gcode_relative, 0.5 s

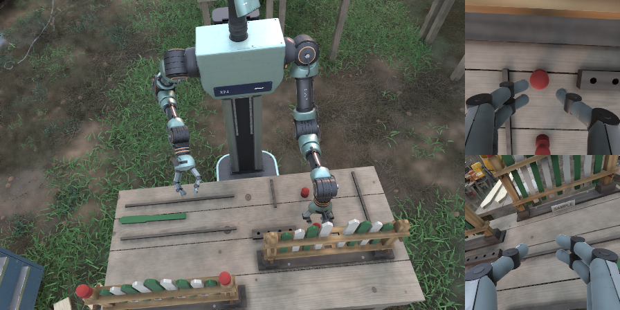R 414 -262 197, 87 8 -48, -5 -97 -25, 38, tips 0 -28 145, 12 27 146, -12 26 146. L 551 249 86, 11 0 -99, -1 -100 0, 37, tips 0 28 145, 12 -27 146, -12 -27 146. Base. Camera 1030 -41 1323, -56 -2 -82, 7 99 -8

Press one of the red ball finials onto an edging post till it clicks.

T2 G91 G1 X5.7 Y4.6 Z-6.9 A0.1 B5.1 C1.0 S37.7
